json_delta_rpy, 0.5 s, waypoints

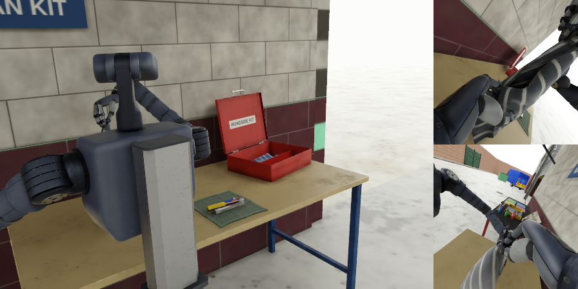R 507 -113 443, -28 30 -91, 5 95 30, 0, tips 15 41 125, 22 48 125, 8 49 127, -13 47 121, -28 49 109. L 498 -68 239, -63 -77 -12, -78 63 1, 33, tips 15 -22 125, 21 -69 126, 4 -71 125, -13 -71 121, -28 -75 109. Base. Camera -832 429 697, 74 -62 -25, -65 -76 -4

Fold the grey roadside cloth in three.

{"right": {"position": {"x": 0.4, "y": -0.2, "z": 0.4}, "rotation": {"roll": 0.0, "pitch": 0.0, "yaw": 0.1}, "thumb": {"thumb_x": 4.2, "thumb_y": 32.5, "thumb_z": -16.3}, "index": {"index_x": -2.4, "index_y": -17.3, "index_z": -8.5}, "middle": {"middle_x": -2.8, "middle_y": -10.3, "middle_z": -6.0}, "little": {"little_x": 0.1, "little_y": 0.4, "little_z": 0.0}}, "left": {"grip": 0.15, "thumb": {"thumb_x": 0.1, "thumb_y": -8.6, "thumb_z": 0.1}, "index": {"index_x": 0.0, "index_y": 11.7, "index_z": 0.1}, "middle": {"middle_x": 0.0, "middle_y": 9.8, "middle_z": 0.0}, "ring": {"ring_x": 0.0, "ring_y": 9.8, "ring_z": 0.0}, "little": {"little_x": 0.0, "little_y": 9.8, "little_z": 0.0}}, "base": {"forward": -0.2, "left": 0.0, "turn_left": 0.0}}
